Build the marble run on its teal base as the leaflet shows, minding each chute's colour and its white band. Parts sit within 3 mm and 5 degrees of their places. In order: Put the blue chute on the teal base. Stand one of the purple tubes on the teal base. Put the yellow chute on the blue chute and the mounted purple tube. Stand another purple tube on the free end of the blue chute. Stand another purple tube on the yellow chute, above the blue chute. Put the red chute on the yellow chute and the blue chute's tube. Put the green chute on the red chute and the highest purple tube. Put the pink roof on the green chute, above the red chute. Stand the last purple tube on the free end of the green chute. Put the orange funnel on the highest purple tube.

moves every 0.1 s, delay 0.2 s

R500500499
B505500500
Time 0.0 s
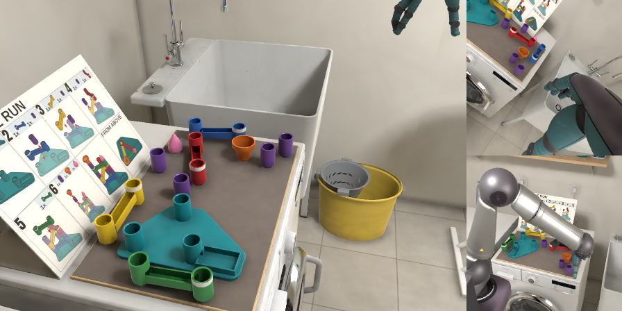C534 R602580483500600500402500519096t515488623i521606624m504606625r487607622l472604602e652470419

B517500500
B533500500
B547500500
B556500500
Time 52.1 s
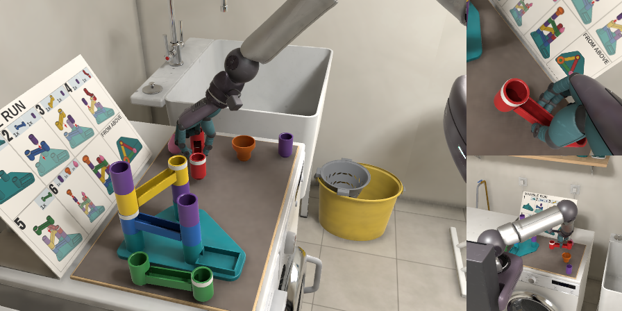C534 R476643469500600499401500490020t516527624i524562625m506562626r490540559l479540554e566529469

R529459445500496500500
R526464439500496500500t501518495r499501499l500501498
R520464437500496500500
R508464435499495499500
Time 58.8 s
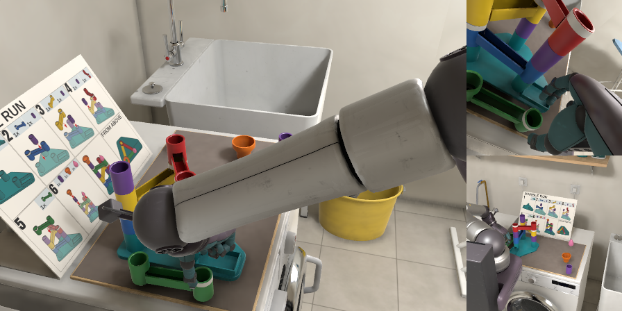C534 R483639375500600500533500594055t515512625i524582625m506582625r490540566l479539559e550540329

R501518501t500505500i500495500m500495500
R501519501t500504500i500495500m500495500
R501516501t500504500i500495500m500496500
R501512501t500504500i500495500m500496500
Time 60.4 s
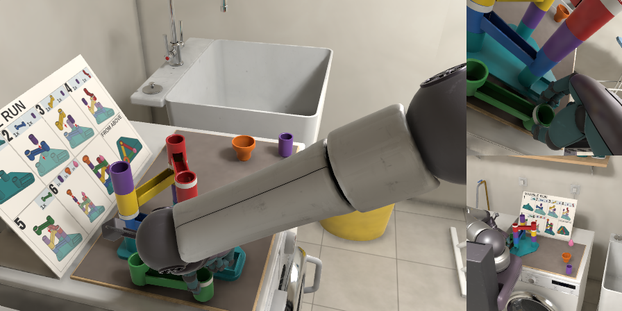C534 R483647375500600500533500595027t515526624i524567625m506569625r490540562l479540556e548546330

R495480499500493500500
R486470496500483500500t503526492r500501497l500501498
R476466492500470500500
R467467489500460500500
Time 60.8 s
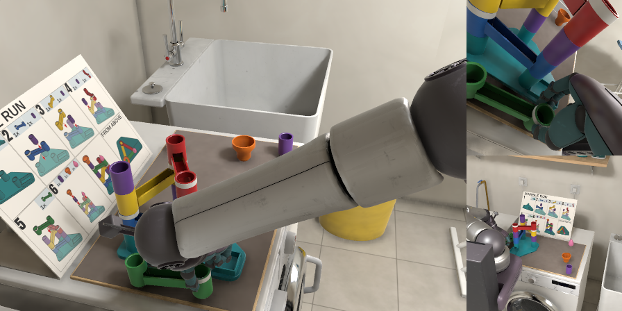C534 R482644375500600500528500596027t515526624i524567625m506569625r490540559l479540554e548544329

R462468488500455500500i498486496r500501499l500501499
R461468488500453501500
R461468488500453501500
R463468490500452501500r499501499l500500499
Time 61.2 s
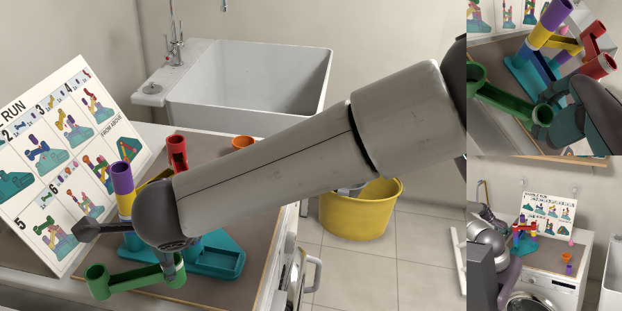C534 R468631371501600500475500597027t515525624i524567625m506569625r490541557l478542552e552533329

R465468493500453501500
R470468498500453501500
R473468502499453500500
R478469508499453500500
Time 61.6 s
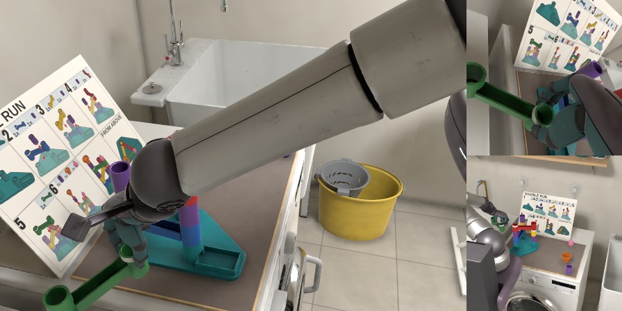C534 R457622368500600500432500573027t515525624i524567625m506569625r490542556l478542551e551523333

R481469513499453500500
R485468517499454501500e479453606
R489468520499455501500e485465613
R493468523499457501500e491478614
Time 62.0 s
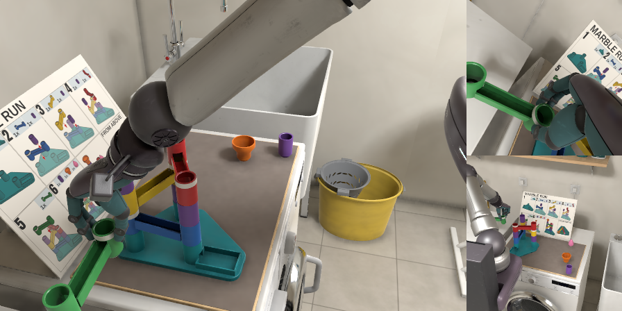C534 R449612370501600501403501525027t515525624i524567625m506569625r490542556l478542551e544504356

R496469528499458501500e497491612
R499468532499457501500e502502607
R502468537498455500500e506513600
R504467540498454500500
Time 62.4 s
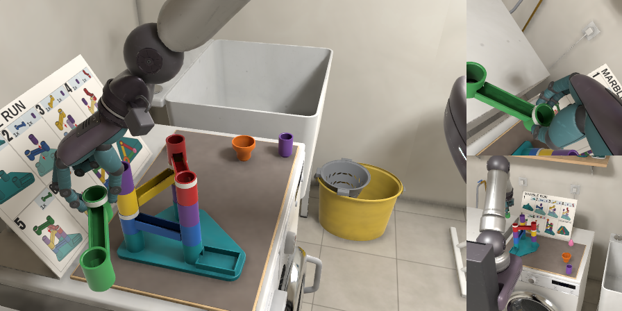C534 R446602378500600502403501474027t515525624i524567625m506569625r490542556l478542551e540494393

R505467543498453500500
R507470544498453500500
R507481542498456499500
R507495537498461499500
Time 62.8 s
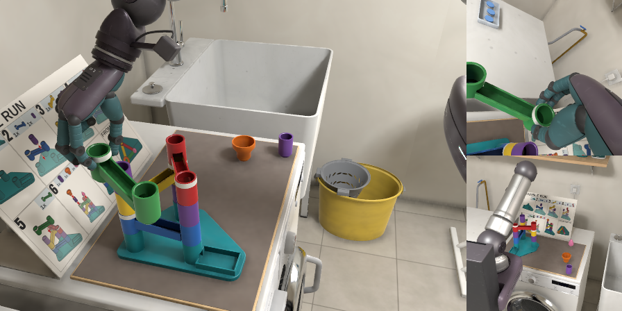C534 R447590393499600502437501423027t515525624i524567625m506569625r490542556l478542551e543502428

R505511525498472499500
R504520515499484499500
R503517505
R503509501500498499500
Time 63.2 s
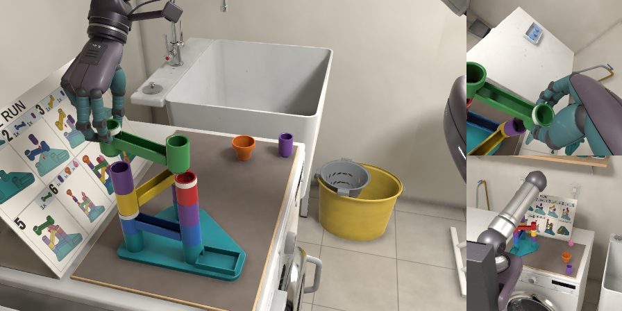C534 R448590403499600500468499405027t515525624i524567625m506569625r490542556l478542551e540511434

hold
R502500500
hold
hold
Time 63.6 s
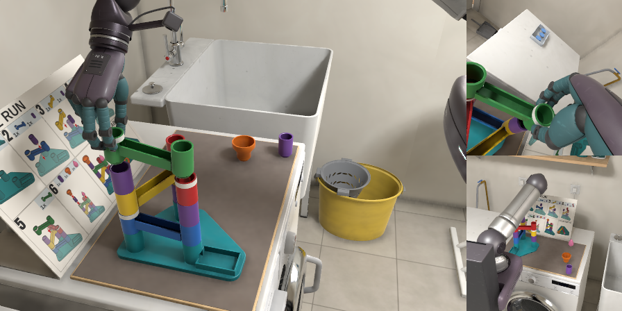C534 R449594404500600500471500404027t515525624i524567625m506569625r490542556l478542551e538515435

R501501500500500498500
R501503500499500496500t504526492r500501500
R501505500499500495500
R501506500499500496500
R501506500499500497500
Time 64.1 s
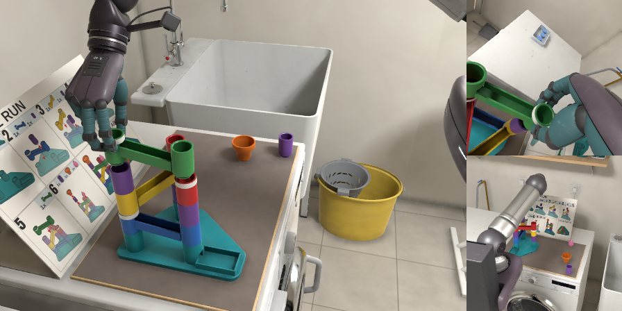C534 R449595404503600499471500404027t516525624i524567625m506568625r490543556l478542551e537516434

R502505500
R501505500
R502505500
R502506500
